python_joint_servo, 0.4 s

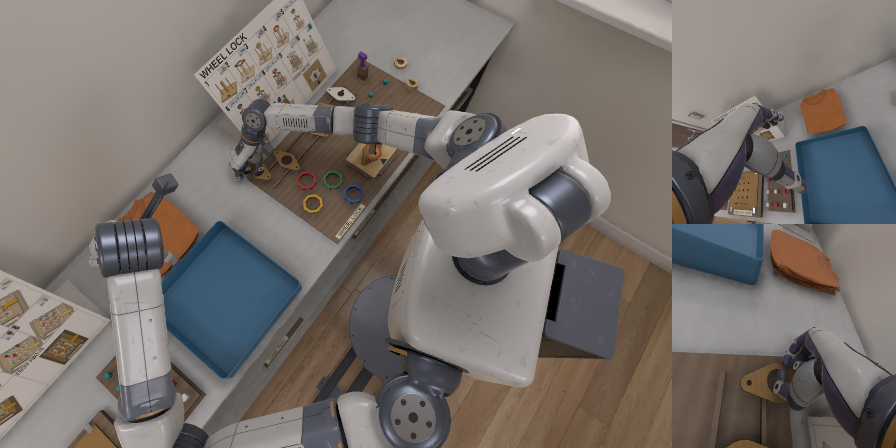R joints 46 24 -39 50 71 -64 -42, 646 -213 843, -17 5 -98, 68 73 -8, 0, tips 18 35 106, 19 55 108, 6 44 69, -9 40 61, -20 39 55. L joints 87 37 -62 104 60 -98 57, 586 145 1243, 0 0 -100, -100 0 0, 96, tips 15 12 123, 21 -106 124, 4 -106 125, -13 -107 122, -28 -104 102. Torso joints 801. Base. Camera 176 182 1880, 15 -30 -94, -94 -35 -3
right.servo_j([0.799, 0.426, -0.682, 0.881, 1.244, -1.110, -0.729])
right.gripper.move(0.000)
right.move_thumb(0.018, 0.035, 0.106)
right.move_index(0.019, 0.055, 0.108)
right.move_middle(0.006, 0.044, 0.069)
right.move_ring(-0.009, 0.040, 0.061)
right.move_little(-0.020, 0.039, 0.055)
left.servo_j([1.516, 0.646, -1.076, 1.812, 1.047, -1.715, 0.988])
left.gripper.move(0.096)
left.move_thumb(0.015, 0.012, 0.123)
left.move_index(0.021, -0.106, 0.124)
left.move_middle(0.004, -0.106, 0.125)
left.move_ring(-0.013, -0.107, 0.122)
left.move_little(-0.028, -0.104, 0.102)
torso.move(0.801)
base.move(0.000, 0.000, 0.000)

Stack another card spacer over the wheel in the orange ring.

right.servo_j([0.779, 0.455, -0.688, 0.961, 1.229, -1.109, -0.683])
right.move_thumb(0.018, 0.038, 0.104)
right.move_index(0.020, 0.051, 0.106)
right.move_middle(0.006, 0.044, 0.064)
right.move_ring(-0.010, 0.041, 0.057)
right.move_little(-0.021, 0.040, 0.052)
left.servo_j([1.516, 0.646, -1.076, 1.812, 1.047, -1.716, 0.989])
